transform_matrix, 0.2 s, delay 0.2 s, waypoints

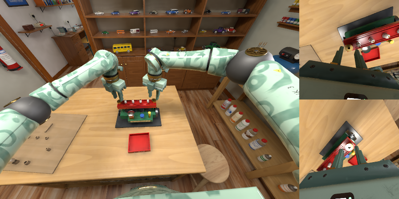R 530 -56 200, 0 0 -100, -56 -83 0, 34. L 534 143 199, 0 0 -100, -55 -84 0, 34. Base. Camera 128 -5 591, 69 -5 -72, -7 -100 0
right matrix: 0.829 -0.559 -0.005 0.530 -0.559 -0.829 -0.001 -0.056 -0.004 0.003 -1.000 0.200; gripper: 0.034
left matrix: 0.837 -0.548 -0.004 0.534 -0.548 -0.837 -0.002 0.143 -0.002 0.004 -1.000 0.199; gripper: 0.034
base: 0.000 0.000 0.000

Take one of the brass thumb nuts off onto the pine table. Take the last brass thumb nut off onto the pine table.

right matrix: 0.075 -0.997 -0.003 0.530 -0.997 -0.075 0.005 -0.056 -0.005 0.003 -1.000 0.188
left matrix: 0.078 -0.997 0.003 0.533 -0.997 -0.078 0.005 0.143 -0.005 -0.004 -1.000 0.186
